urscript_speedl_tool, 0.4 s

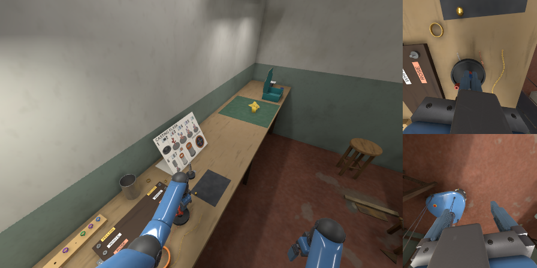R 408 790 243, 0 100 0, 100 0 -2, 94. L -97 847 487, 0 100 0, 67 0 -74, 6. Base. Camera 911, 0 60 80, 100 0 0

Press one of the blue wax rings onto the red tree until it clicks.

speedl(in_tool([0.000, 0.000, 0.000, 0.00, 0.00, 0.00]), a=5) # right
rq_move(0) # right
speedl(in_tool([0.000, 0.000, 0.000, 0.00, 0.00, 0.00]), a=5) # left
rq_move(198) # left
set_base([0.000, 0.000, 0.000])
